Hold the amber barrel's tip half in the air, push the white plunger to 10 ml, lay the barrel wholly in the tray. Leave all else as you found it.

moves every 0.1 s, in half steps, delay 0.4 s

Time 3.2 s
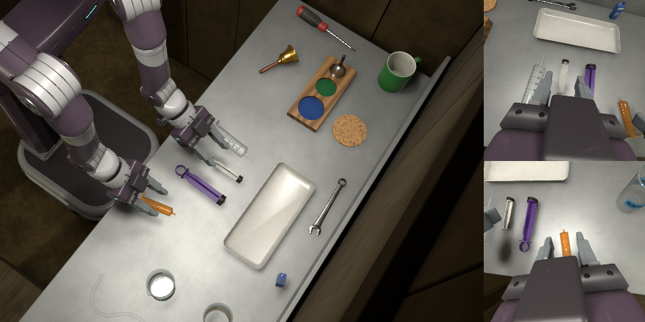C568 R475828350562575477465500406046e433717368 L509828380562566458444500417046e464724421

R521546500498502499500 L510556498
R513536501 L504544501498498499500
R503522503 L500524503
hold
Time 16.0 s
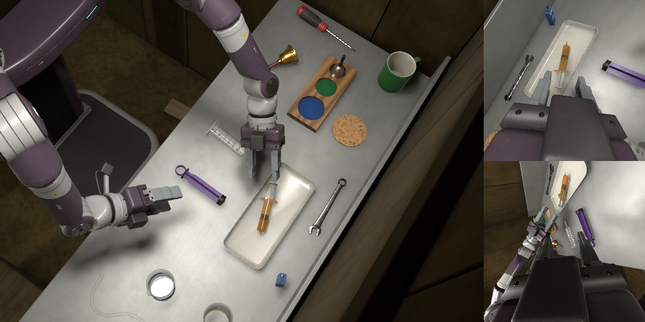C568 R484806347580550534456587477050e422714347 L535823367510568427408535520049e492736438

hold
L497498503
hold
R497498503
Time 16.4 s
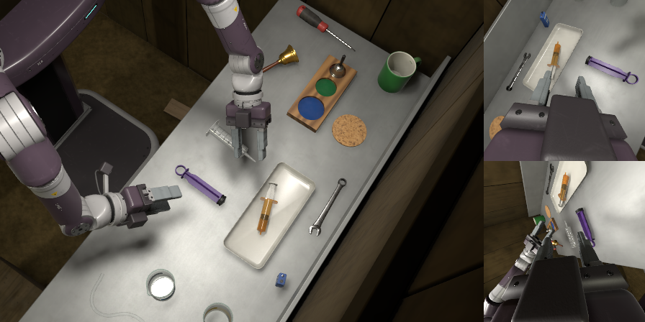C568 R484806348580550534456587477050e422714347 L527815376510568427408534520049e487721443

hold
hold
hold
hold
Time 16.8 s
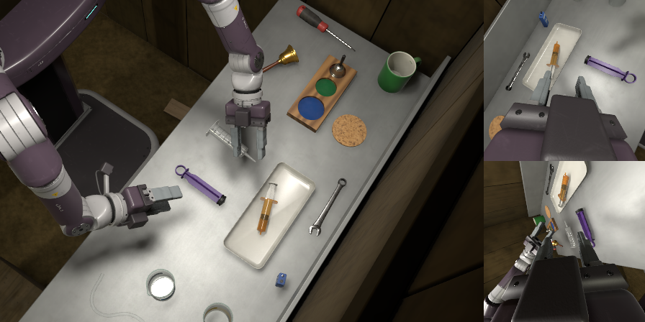C568 R484806348580550534456587477050e422714347 L526815376509568428408534521049e487721443

hold
hold
hold
hold
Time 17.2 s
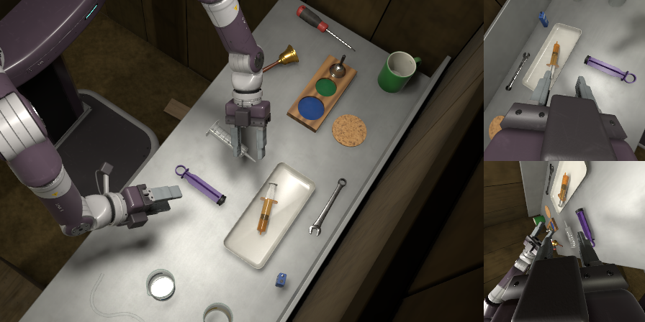C568 R484806348580550534456587477050e422714347 L526815376509568428408534521049e487721443

hold
hold
hold
hold
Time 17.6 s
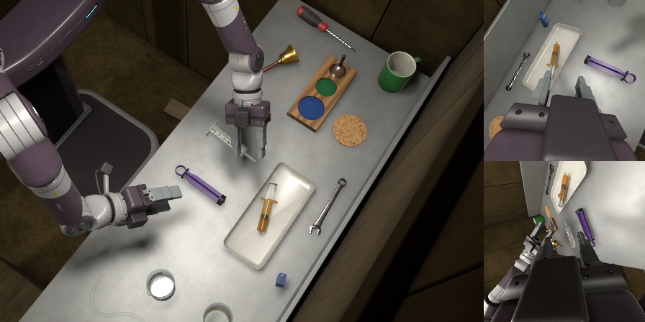C568 R484806348580550534456587477050e422714347 L526815376509568428408534521049e487721443

done
